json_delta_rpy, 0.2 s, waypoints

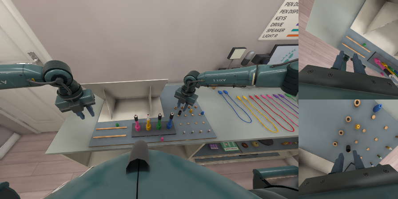R 487 -235 84, 0 0 -100, -72 -70 0, 29. L 392 247 193, 3 5 -100, 33 -94 -4, 29. Base. Head -4 46. Camera 110 -6 556, 70 -5 -71, -8 -100 0

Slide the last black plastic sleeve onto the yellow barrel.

{"right": {"position": {"x": 0.7, "y": -1.8, "z": -12.8}, "rotation": {"roll": 0.0, "pitch": 0.0, "yaw": 0.2}}, "left": {"position": {"x": -0.1, "y": 0.0, "z": -0.1}}, "head": {"pan": 0.1, "tilt": 0.0}}
